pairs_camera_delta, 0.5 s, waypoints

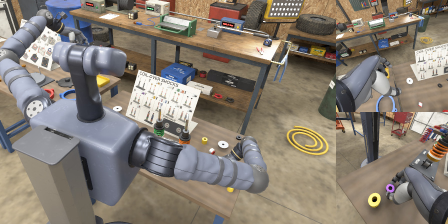R 247 325 1115, -10 97 24, -99 -12 8, 11, tips 16 28 124, 16 65 125, 7 43 65, -10 41 58, -21 40 53. L -462 -344 1267, 36 84 41, -40 53 -75, 47, tips 15 -4 124, 15 -89 125, 6 -43 74, -10 -40 66, -21 -39 59. Base. Camera 1687, 5 -80 -60

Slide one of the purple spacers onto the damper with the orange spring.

R: position x=-3 y=-40 z=-24 rotation rx=-0.1 ry=+0.4 rz=+0.3 grip=-11 thumb thumb_x=+1 thumb_y=+11 thumb_z=-3 index index_x=+1 index_y=-11 index_z=-3 middle middle_x=+0 middle_y=+1 middle_z=-3 ring ring_x=-1 ring_y=+2 ring_z=-2 little little_x=+0 little_y=+2 little_z=-2 | L: position x=+0 y=+0 z=+0 grip=+1 thumb thumb_x=+0 thumb_y=+1 thumb_z=+0 index index_x=+0 index_y=+0 index_z=+0 middle middle_x=+0 middle_y=+0 middle_z=+1 ring ring_x=+0 ring_y=+0 ring_z=-1 little little_x=+0 little_y=+0 little_z=+0 | base forward=+0 left=+0 turn_left=+0.0
